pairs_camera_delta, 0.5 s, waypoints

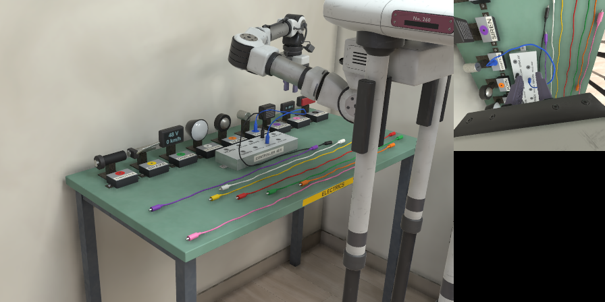R 227 -224 1948, -1 93 37, 77 24 -59, 26. Base. Camera 732, 1 -93 -37

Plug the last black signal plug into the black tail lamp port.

position x=+0 y=+1 z=+1 rotation rx=+0.2 ry=+0.0 rz=-0.2 | base forward=-1 left=-63 turn_left=+0.0
